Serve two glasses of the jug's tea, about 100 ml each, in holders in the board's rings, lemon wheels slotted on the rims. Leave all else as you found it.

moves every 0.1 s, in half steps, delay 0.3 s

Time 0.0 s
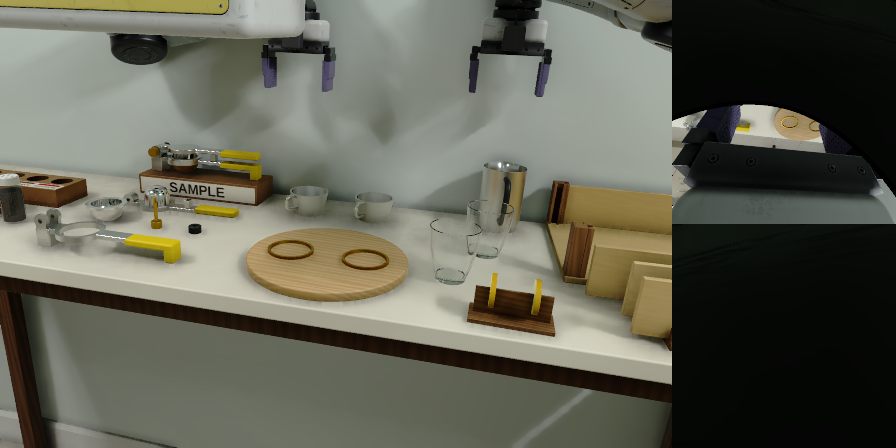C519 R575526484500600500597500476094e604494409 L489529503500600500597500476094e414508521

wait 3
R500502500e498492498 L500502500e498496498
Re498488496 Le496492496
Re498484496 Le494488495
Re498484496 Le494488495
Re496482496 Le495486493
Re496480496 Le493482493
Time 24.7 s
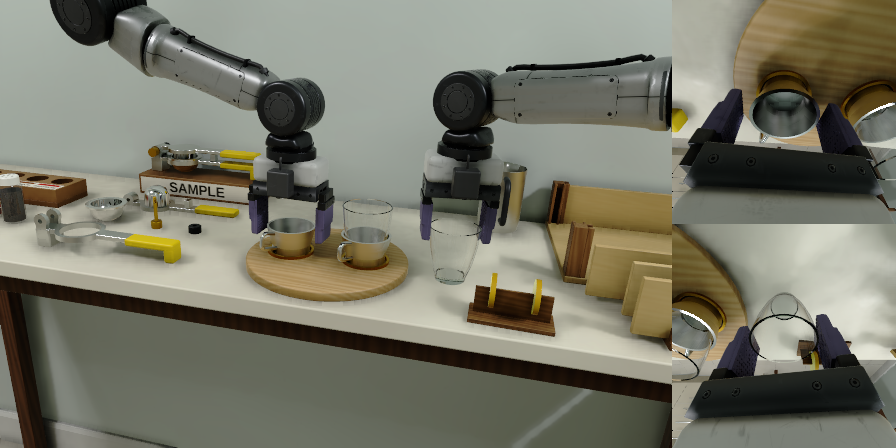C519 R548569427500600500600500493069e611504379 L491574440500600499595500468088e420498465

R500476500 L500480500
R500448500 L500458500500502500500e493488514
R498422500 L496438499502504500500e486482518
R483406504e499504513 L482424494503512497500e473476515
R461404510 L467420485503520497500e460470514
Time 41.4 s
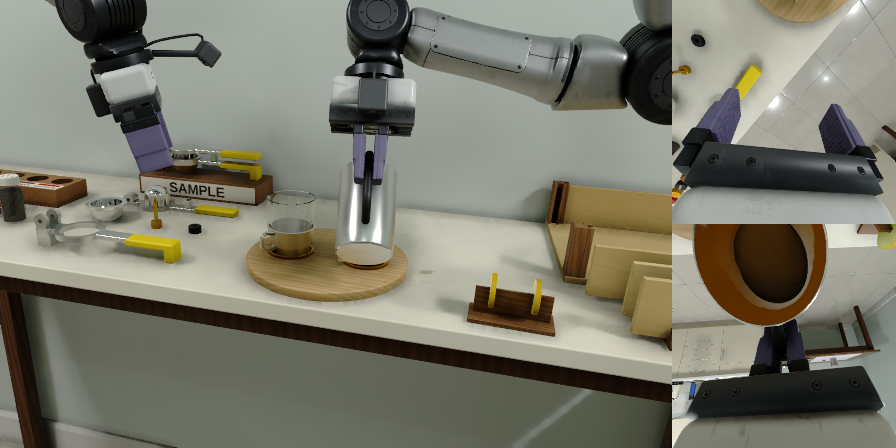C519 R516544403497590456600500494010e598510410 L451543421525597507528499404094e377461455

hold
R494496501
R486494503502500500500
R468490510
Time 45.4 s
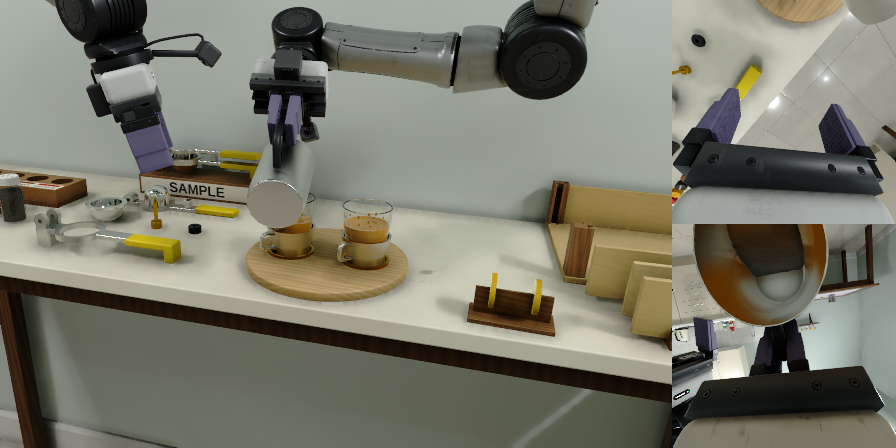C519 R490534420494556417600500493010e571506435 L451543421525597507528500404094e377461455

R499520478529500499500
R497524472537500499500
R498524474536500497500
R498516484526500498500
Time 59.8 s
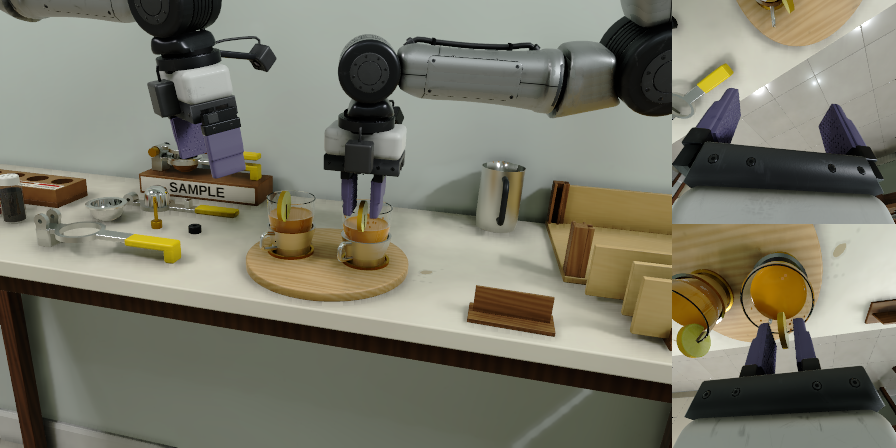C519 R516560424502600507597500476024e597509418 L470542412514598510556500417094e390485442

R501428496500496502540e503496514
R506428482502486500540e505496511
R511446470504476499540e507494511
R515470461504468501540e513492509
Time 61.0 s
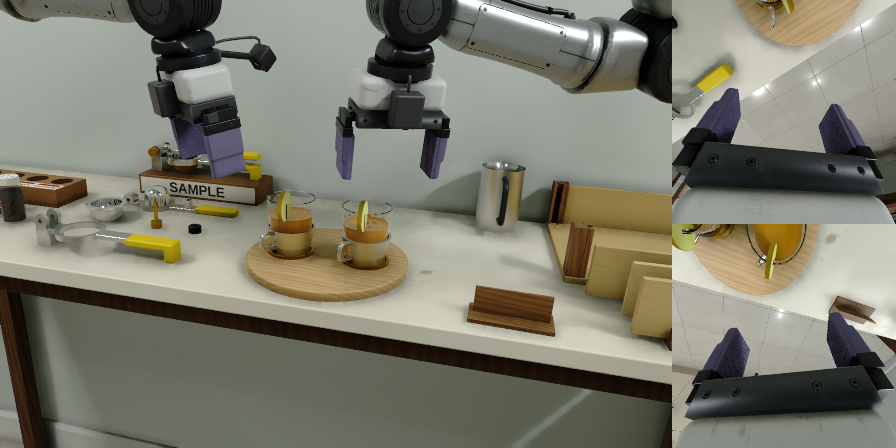C519 R522542407496599514597501524094e603506422 L470542412514598510556500417094e390485442

R505500480502484500500e501500504
R502500491500492500500
R501500498
hold
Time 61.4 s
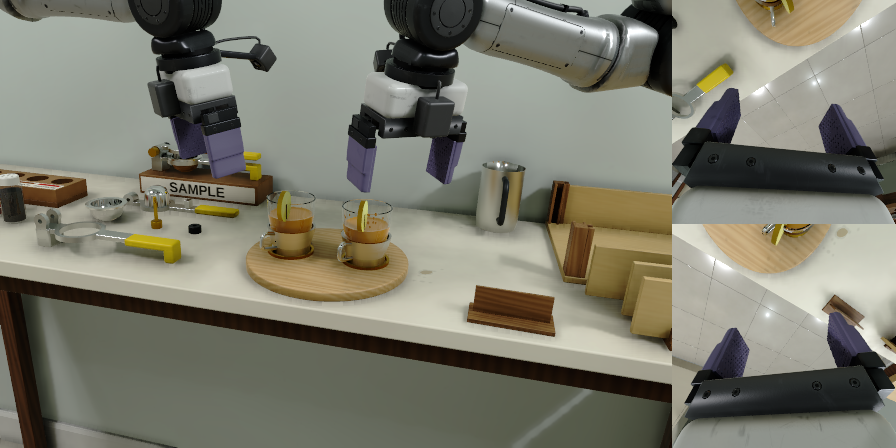C519 R525542399492598516589500545094e603504424 L470542412514598510556500417094e390485442

hold
hold
hold
hold
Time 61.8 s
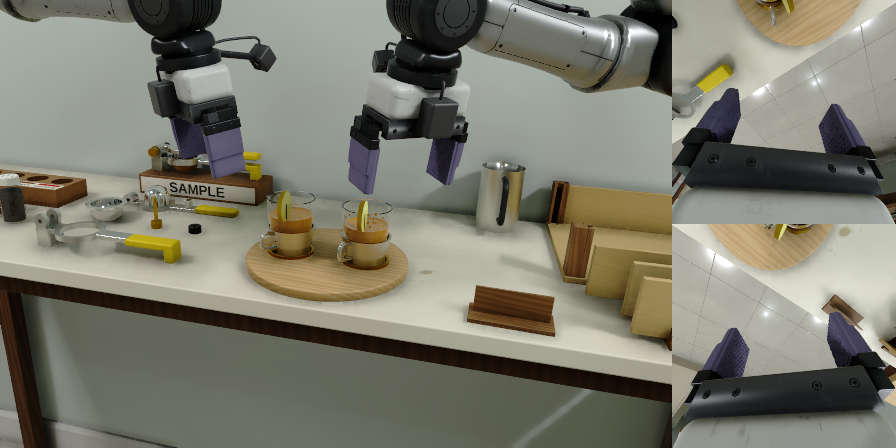C519 R525542399492598515588500548094e603504424 L470542412514598510556500417094e390485442

hold
hold
hold
hold
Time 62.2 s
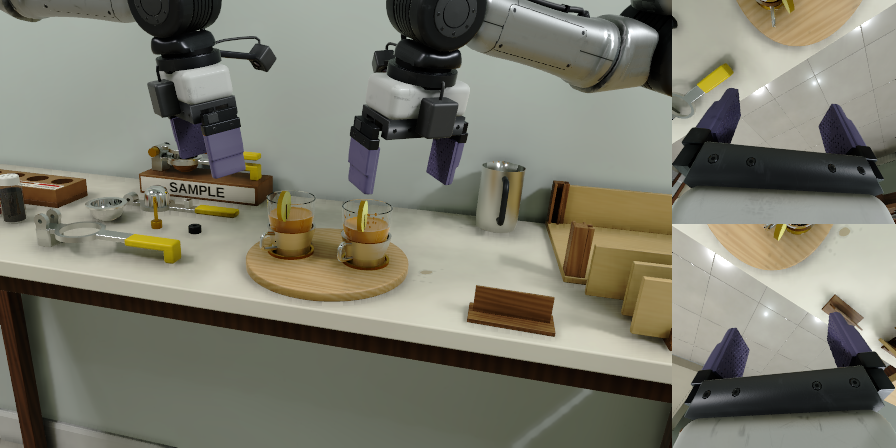C519 R525542399492598515588500547094e603504424 L470542412514598510556500417094e390485442

hold
hold
hold
hold
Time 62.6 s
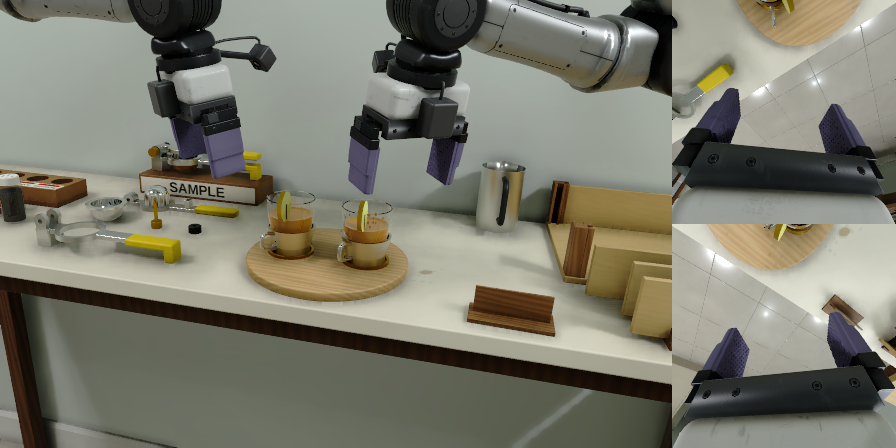C519 R525542399492598515588500547094e604504424 L470542412514598510556500417094e390485442

hold
hold
hold
hold
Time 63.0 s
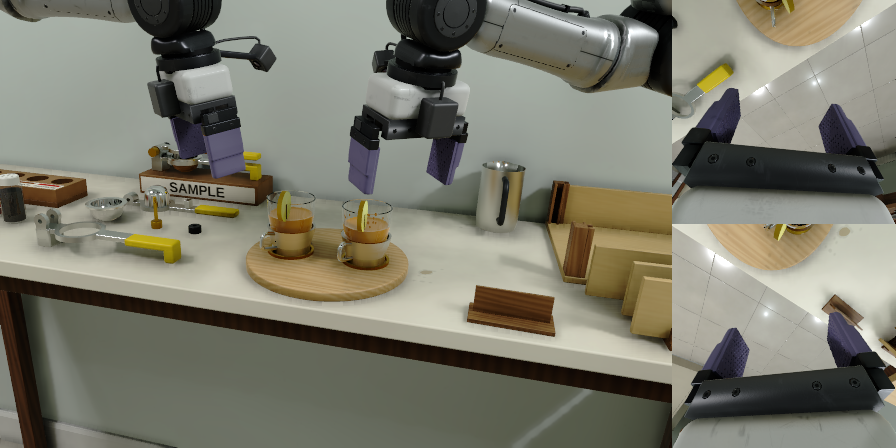C519 R525542399492598515588500547094e604504424 L470542412514598510556500417094e390485442

done
